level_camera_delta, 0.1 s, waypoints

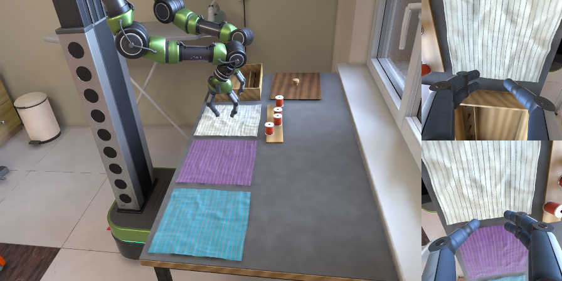R -15 639 1148, 7 100 -2, 98 -7 -20, 42, tips 0 -30 145, 12 29 147, -12 29 147. L 23 640 1328, 7 100 -1, -98 7 20, 42, tips 0 30 145, 12 -29 147, -12 -29 147. Base. Camera 729, -6 55 83, 99 11 0

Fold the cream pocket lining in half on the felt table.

R500508500500500500501t500500501i500500500m500500500 L500507500500500500499t500500500i500500500m500500500 B500499500
